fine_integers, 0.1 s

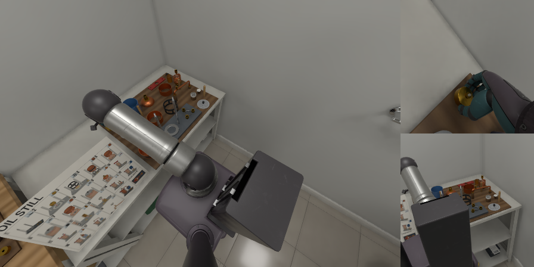R 755 36 796, 2 -8 -100, 95 31 0, 42, tips 15 19 124, 21 77 126, 4 75 125, -12 69 122, -27 71 109. Base. Camera -16 99 1545, 30 -42 -86, -81 -58 0
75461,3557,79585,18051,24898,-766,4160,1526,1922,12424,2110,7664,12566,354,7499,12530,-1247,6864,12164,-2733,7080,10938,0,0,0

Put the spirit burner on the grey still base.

73021,4845,82946,18101,24974,-748,2647,1715,3841,12020,2028,6239,12343,380,6873,12402,-1250,6856,12167,-2730,7063,10937,-22,19,2
